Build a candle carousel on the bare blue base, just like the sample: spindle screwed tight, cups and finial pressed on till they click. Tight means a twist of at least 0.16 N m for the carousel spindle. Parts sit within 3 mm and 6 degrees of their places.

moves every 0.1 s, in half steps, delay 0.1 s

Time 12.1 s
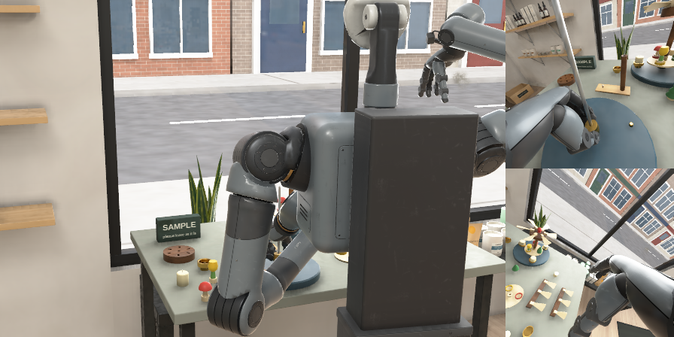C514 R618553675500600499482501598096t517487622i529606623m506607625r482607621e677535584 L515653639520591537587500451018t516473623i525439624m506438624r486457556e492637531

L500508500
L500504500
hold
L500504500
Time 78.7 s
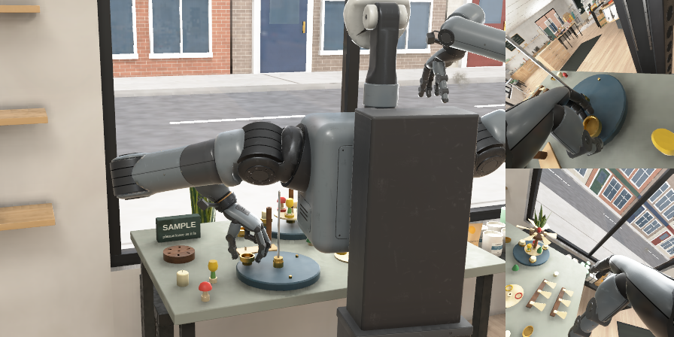C514 R618553675500600499482501598096t517487622i529606623m506607625r482607621e677535584 L494654642499600499401499517047t516485624i526421624m506421625r487458561e437583573

Lr500501504
L500492500t500505500i500496500m500496499r500501503
L500476500
L499456506500498500500
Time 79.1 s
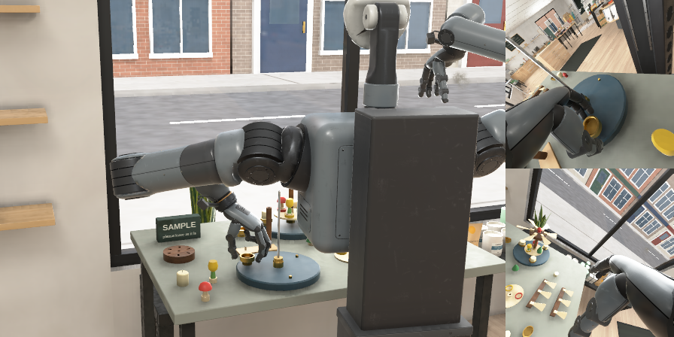C514 R618553675500600499482501598096t517487622i529606623m506607625r482607621e677535583 L494653642499600499401499517052t516487624i527419624m506419625r487460566e437582573

L495440514500494500500r500500501
L490440533500488500500
L484454555500478500500
L480474579500466500500e512496531
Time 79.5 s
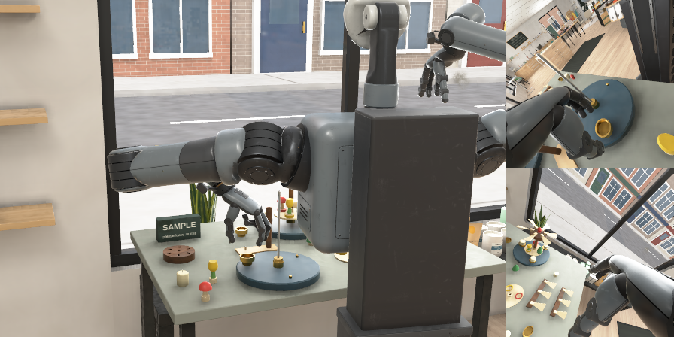C514 R619553675500600499482501598096t517487622i529606623m506607625r482607621e677535583 L492641647499600499401499510056t516490624i527417624m506417624r487460567e436579575

L477496601500452500500e518504539
R498500501 L478508615500442500500e523512543
L485512618502438499500e527516545
L493514616502436499500e531514547
